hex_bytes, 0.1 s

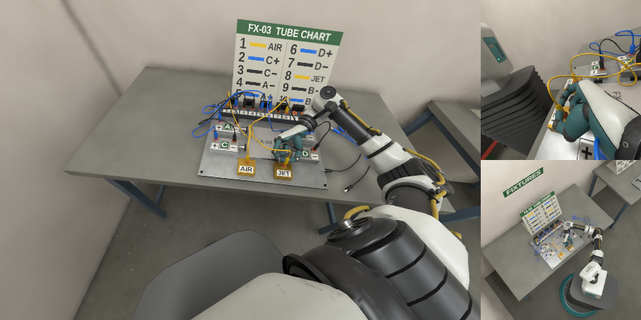R 177 429 273, -7 50 -87, -100 -5 5, 2, tips 19 34 107, 21 57 108, 6 45 63, -10 43 56, -22 42 51. Base. Head -27 48. Camera 487, 6 84 55, 100 -7 0

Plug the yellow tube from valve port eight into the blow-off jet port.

801803804800800800FFF80480D7F38047FA7F4800800800800800800800800800800800800800800
